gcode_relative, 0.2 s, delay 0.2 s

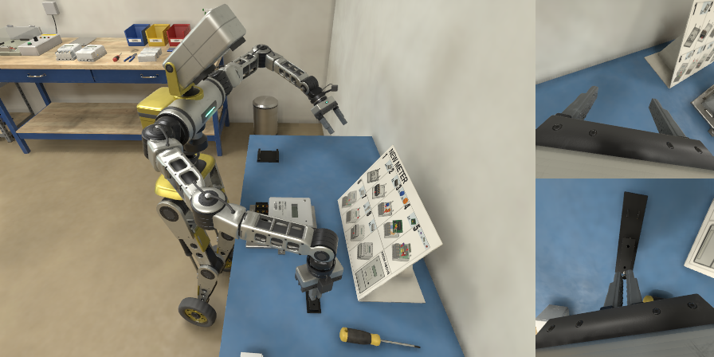R 576 -407 945, 0 0 -100, 80 59 0, 8. L 533 304 1062, 69 -32 -65, -42 -91 0, 90. Base. Camera 589 -891 1737, -22 74 -64, 96 29 0

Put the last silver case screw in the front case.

T1 G91 G1 X-12.1 Y39.4 Z16.1 A0.0 B0.0 C6.2 S0.4
